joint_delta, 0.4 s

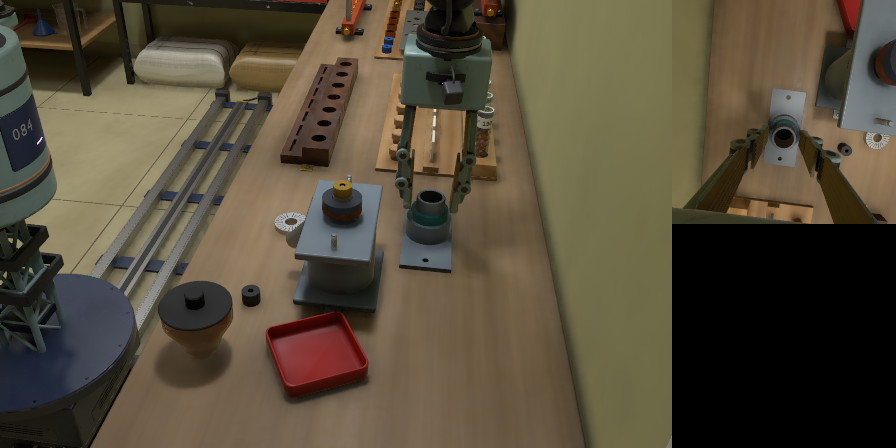R joints 11 55 76 0 48 -102, 954 -179 84, 0 0 -100, -100 -2 0, 60. Torso joints 164. Camera 940 -1075 637, -13 81 -57, 99 16 1

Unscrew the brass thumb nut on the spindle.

R508465509500525536500
